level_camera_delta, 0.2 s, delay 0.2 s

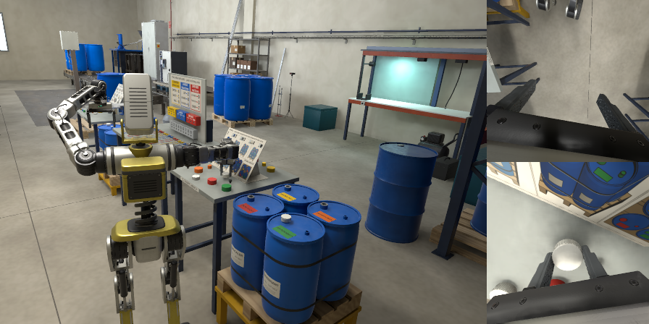R -79 769 2014, 0 100 0, 95 0 -30, 49. L -742 419 1758, 0 100 0, -94 0 -35, 110. Base. Camera 804, 1 32 95, 100 -4 0

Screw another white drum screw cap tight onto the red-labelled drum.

R521455464500441500487 L500500499500500500500 B500500500
